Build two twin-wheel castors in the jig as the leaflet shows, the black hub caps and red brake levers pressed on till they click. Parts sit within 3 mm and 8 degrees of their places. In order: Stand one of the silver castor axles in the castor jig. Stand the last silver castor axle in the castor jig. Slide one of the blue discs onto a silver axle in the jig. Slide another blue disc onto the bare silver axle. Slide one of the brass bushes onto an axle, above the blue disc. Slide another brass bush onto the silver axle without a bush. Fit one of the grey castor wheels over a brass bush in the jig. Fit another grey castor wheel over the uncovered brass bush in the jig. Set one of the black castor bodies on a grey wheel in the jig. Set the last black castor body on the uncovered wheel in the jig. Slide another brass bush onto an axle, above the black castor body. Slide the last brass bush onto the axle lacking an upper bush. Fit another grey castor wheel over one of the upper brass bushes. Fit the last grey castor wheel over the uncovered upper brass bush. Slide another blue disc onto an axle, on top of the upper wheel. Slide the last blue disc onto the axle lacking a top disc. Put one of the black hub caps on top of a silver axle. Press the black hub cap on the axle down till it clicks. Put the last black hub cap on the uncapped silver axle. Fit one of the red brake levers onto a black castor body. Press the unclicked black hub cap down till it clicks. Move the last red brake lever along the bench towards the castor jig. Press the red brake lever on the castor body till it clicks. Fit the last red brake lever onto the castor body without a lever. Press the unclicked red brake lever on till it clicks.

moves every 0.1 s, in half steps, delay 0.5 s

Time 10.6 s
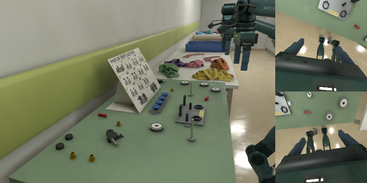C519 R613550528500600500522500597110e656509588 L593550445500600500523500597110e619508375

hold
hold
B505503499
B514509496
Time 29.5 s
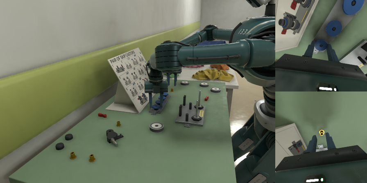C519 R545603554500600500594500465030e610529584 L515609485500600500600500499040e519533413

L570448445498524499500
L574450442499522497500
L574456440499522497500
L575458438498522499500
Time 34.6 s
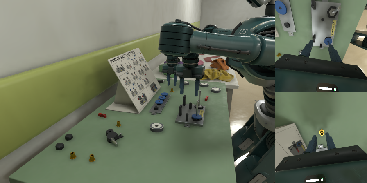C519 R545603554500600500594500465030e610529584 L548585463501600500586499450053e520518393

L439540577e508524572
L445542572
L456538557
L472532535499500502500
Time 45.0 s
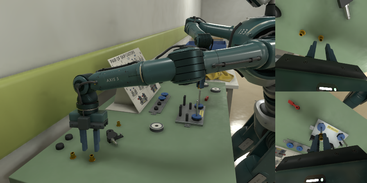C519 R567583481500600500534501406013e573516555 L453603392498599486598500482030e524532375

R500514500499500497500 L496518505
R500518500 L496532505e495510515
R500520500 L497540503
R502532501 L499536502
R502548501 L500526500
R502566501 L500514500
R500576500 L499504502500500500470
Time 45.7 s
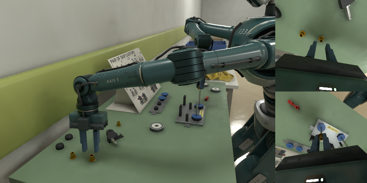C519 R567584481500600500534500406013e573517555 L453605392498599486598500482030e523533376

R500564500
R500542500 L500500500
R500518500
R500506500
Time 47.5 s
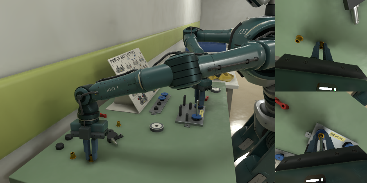C519 R567604481501600500533500406026e571529553 L452612392498599486598500483012e523537379

R488468551501504496500 L601474558501474498500e523476461
R495482580501506496540 L605476557501474498500e518486470
R507496601501506496540 L603476559501474498500e513486481
R519506609501506496540 L603476559501476498500e508486490
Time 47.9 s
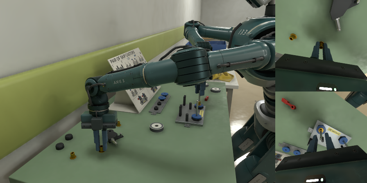C519 R567590481500600500534500406026e572521554 L463606398499599486600500498012e525532371

R527510612501504496537 L603476559501478498500
R532514609503504497500 L603478557501478498500
R534516608503504497500 L603478559501478498500
R537520607501504496500 L603478559501478498500
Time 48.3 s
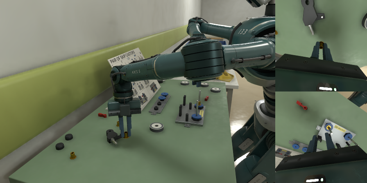C519 R565584491502600500531500405027e580517563 L481602409501599486599501514012e530527363

R537520605501506496500 L600478560501478498500e486484523
R540522603501506496500 L603478559501478498500e483482534
R542524604503504497500 L603478559501480498500e479480544
R544526603501504496500 L601478558501480498500
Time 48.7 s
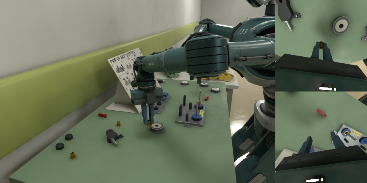C519 R571586516505600501528500404068e600520579 L505596422504599487595501532012e531524361

R547524600501504496500 L600476560501480498500
R550528598502504494500 L597476557501480498500
R553530597504504495500 L596476554503480499500
R555530589503506497500 L578482544503484499500
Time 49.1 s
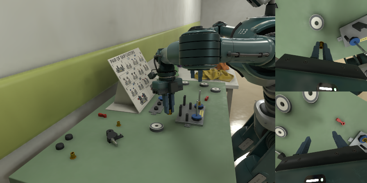C519 R577590535507600501524499403073e625525588 L523592432506599488589500545012e529522366

R560530581501506496500 L555488533500488500500
R555528558501504496500 L530492518
R543522531501504496500
R526512511 L502500501
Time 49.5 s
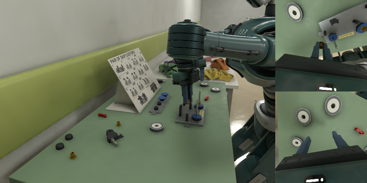C519 R589596559511599502521499402073e649530588 L547586446508599489581500558012e524518379

hold
R503500499
hold
R500500500
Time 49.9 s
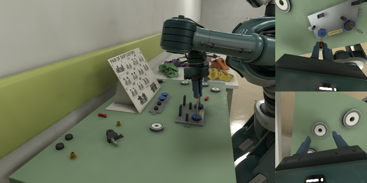C519 R600602574513599502518500402073e664533583 L557584451509599489577500564012e521516390

hold
hold
R501508498 L499504502
R503518499 L497512501
R503530499 L497516501
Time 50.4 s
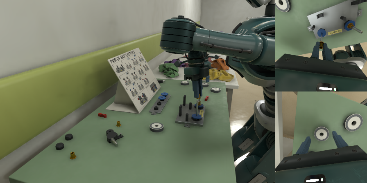C519 R603603574514599502517500401073e668533582 L557584451509599489577500564012e521516390

R503536499 L498518499e499504504
R503532499 L500532500e498510508
R502522501 L500550500
R500512500 L500568500
R498504499500500500460 L500574500
R498500499500500500460 L500564500
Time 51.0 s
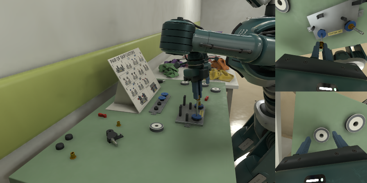C519 R603607574514599502517500401073e667533582 L556586452509599489577500564012e521517390

R500500500500500500460 L500542500
R500500500500500500460 L500520500
R500500500500500500490
R500500500500500500490
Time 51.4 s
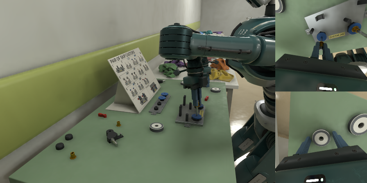C519 R603612574514599502517500401073e666533583 L556596452509599489577500564012e520521392

R500500500500500500490
hold
hold
hold
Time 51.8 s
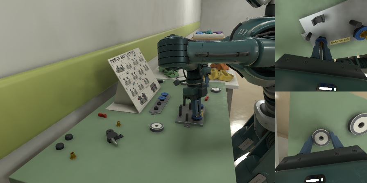C519 R603612574514599502517500401057e665533583 L557605452509599489577500564012e519527394

hold
L500500500500500500513
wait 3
R499494497 L500492500
R496484492 L498478499
R490472474 L498454499
R478464444 L500426500e506452487
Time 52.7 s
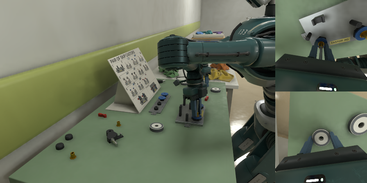C519 R603612574514599502517500401056e665533583 L557605452509599489577500564025e519527394

R468460418 L498418499e509444486
R462458403 L494428500500502500500e509458486
R461460399 L471450493502504501500e511476468
R460462397 L437470486503504503500
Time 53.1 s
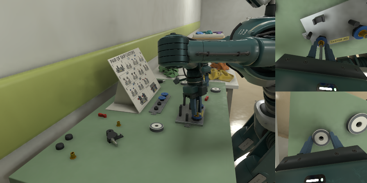C519 R603610573514599502517500401056e665533583 L556603452509599490577500564025e519526393

R459462394 L410490479503506503517
R459462394e365462500 L394502476503506503500
R458466396 L389510474501506503500
R459466394 L385514473503506503500
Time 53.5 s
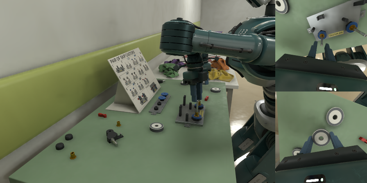C519 R596601556514599503517500401056e656532586 L555587451509599490578500563025e521517390

R459468392 L387518474503506503500
R459470394e365470443 L389520474503506503500e508510482
R457472393e375470432 L389522474503506503500
R457472393e385472420 L389522474503506503500
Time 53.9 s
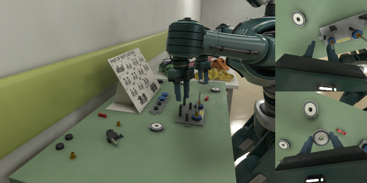C519 R588594534514599503517500401056e632528589 L536585447507599492580499560042e524517379

R458472392 L389526474503506503500
R458474392 L389528474503506503500
R457478393 L390528477503506505500
R458480392 L392528477503506505500
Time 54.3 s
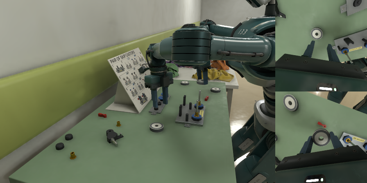C519 R579587512514599503517500401056e602521580 L513589442505600494583499556042e526521373

R458484390499500502500 L394530478503508503500
R458488390 L399532480505508504500e484522543
R457498393 L419532484505506504500
R461510401 L446526493503504505500
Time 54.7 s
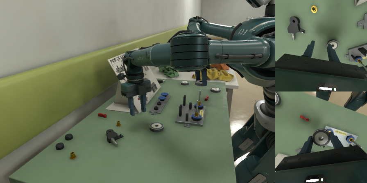C519 R571581489514599502517500401056e580516563 L490594436504600496585499553042e525524373

R468520422 L471518499501504503500
R481528456
R489524482
R495514496
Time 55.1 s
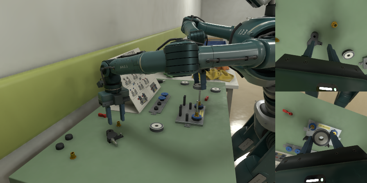C519 R562578466514599502517500401056e566515541 L468601431501600499587499549042e522529380

L500500500
hold
hold
hold
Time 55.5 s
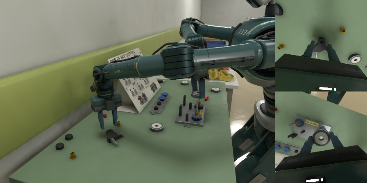C519 R557582452514599502517500401056e561517524 L463604430501600500588499547042e521532385

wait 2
R502504501
R502510501
R502516501
R500518500
R500530500
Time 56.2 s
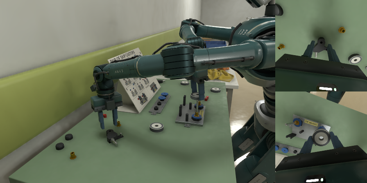C519 R556583452514599502517499401056e561518524 L463604430500600500588500547042e521532385

R500542500
R500554500
R500558500
R502552501
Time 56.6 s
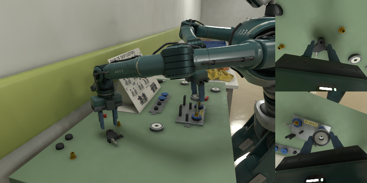C519 R557586452514599502517500401056e560519524 L463604430500600500588500547042e521532385

R500538500
R500528500
R500524500
hold
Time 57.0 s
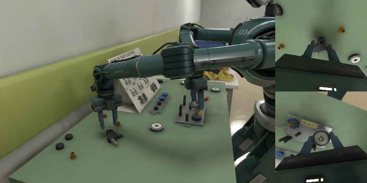C519 R557595452514599502517500401056e560523523 L463604430500600500588500547042e521532385

R500504500
R500500500
hold
hold
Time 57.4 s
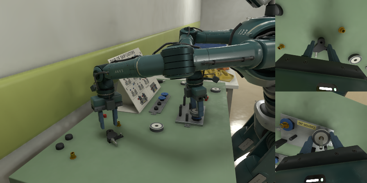C519 R557603452514599502517500401056e559528522 L463604430500600500588500547042e521532385

R500500500500500500510
hold
hold
hold
R500492500
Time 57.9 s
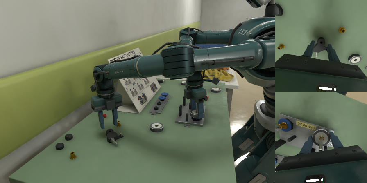C519 R557604452514599502517499401056e559529522 L463604430500600500588500547042e521532385

R500480500
R500456500
R500432500
R499420502
R501428504
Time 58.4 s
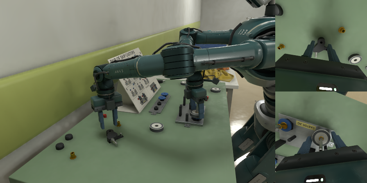C519 R557604452514599502517499401066e559529522 L463604430500600500588500547042e521532385

R503448522
R506466552499500502500
R509482583499500502507
R511492600499500502500
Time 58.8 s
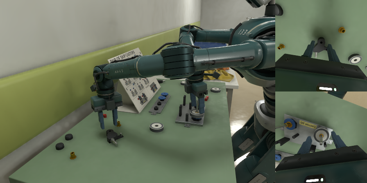C519 R557596452514599502517499401066e560525523 L463604430500600500588500547042e521532385

R513498607499500502500
R515502610501500503500
R516504612501500503500e563492598
R514506612499500502500
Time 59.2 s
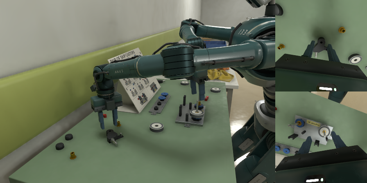C519 R557584457513599502517499401066e562518529 L463604430500600500588500547042e521532385

R514508612499500502500
R515510610501500503500
R515512610501500503500
R514512612
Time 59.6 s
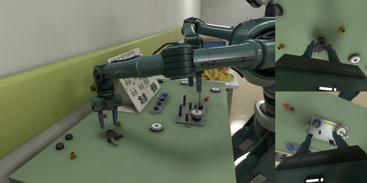C519 R560583479511599501517499401073e570517550 L463604430500600500588500547042e521532385

R515514610499500502500
R513514609e602510550
R515514610501500503500
R512516611501500503500
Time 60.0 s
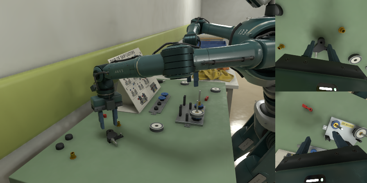C519 R562584499509600501517499401073e587518569 L463604430500600500588500547042e521532385

R515518610501500503500
R513518609501500503500
R513520609501500503500
R513522609501500503500
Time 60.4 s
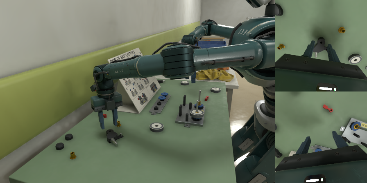C519 R566587525507600500517499401073e608521583 L463604430500600500588500547042e521532385

R513524609501500504500
R513526607
R515530604501500504500
R513534597
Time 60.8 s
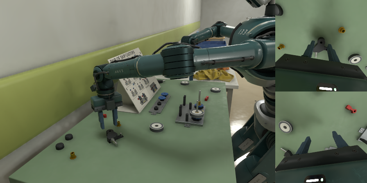C519 R568591548505600500517499401073e628525588 L463604430500600500588500547042e521532385

R509532576501500503500
R504528546501500503500
R501520521
R502510507
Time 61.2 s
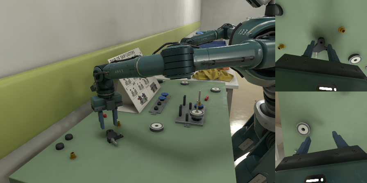C519 R571596571503600500516499401073e641529589 L463604430500600500588500547042e521532385

hold
hold
hold
hold
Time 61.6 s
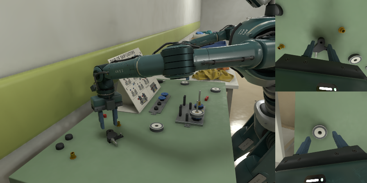C519 R573602586501600500517500401073e645531588 L463604430500600500588500547042e521532385

R500506500
R501516498e495496503
R501530498e491498503
R501536498e489502503 L500500500
R500534500e491506501
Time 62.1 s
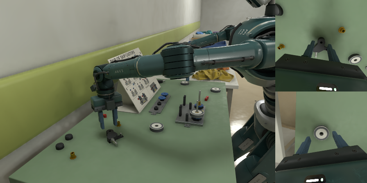C519 R573604587500600500516500401073e646531588 L463604430500600500588500547042e521532385

R500522500e495502503
R500512500
hold
R500500500
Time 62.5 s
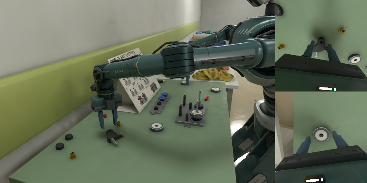C519 R573608587500600500516500401073e645531588 L463604430500600500588500547042e521531385

R502500501500500500460
R502500501500500500460
R500500500500500500460
R500500500500500500460
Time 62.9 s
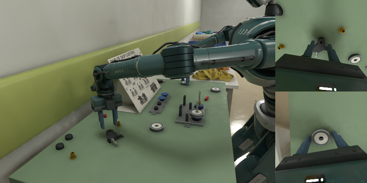C519 R573612587500600500516500401073e643531589 L463604430500600500588500547042e521532385

R500500500500500500490
R500500500500500500490
R500500500500500500490
hold
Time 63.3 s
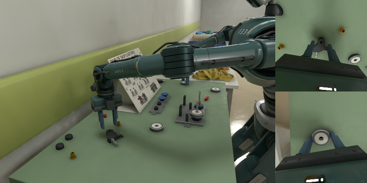C519 R573612587500600500516500401057e643531589 L463604430500600500588500547042e521532385

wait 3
R499486496
R500472487
R496460461
R495454431
R492454407
R492458396498500499500
R494464391
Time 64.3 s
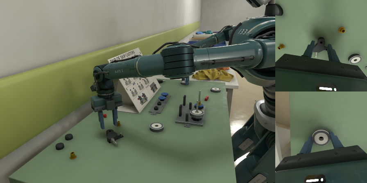C519 R573610586500600500516500401056e644531588 L463604430500600500588500547042e521532385

R492466388e453484502
R492468388e439480499
R492470388e428480495
R494472389e422480494
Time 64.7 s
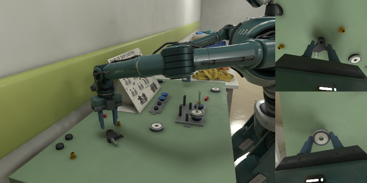C519 R572601572500600501516501401056e644530588 L463604430500600500588500547042e521532385

R493472386e411478488
R493476386e400478478
R493478386e392476465
R492478388e392474456
